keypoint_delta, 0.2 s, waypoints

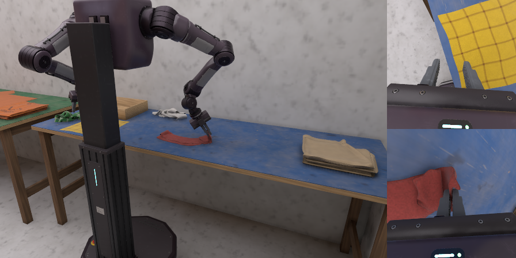R 88 531 1372, 53 85 7, 84 -53 12, 4. L -661 420 1459, -38 88 28, 71 8 70, 43. Base. Camera 576, 0 35 94, 100 0 0

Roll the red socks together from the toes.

R476511496526486505529475505 L500500500 B500500500
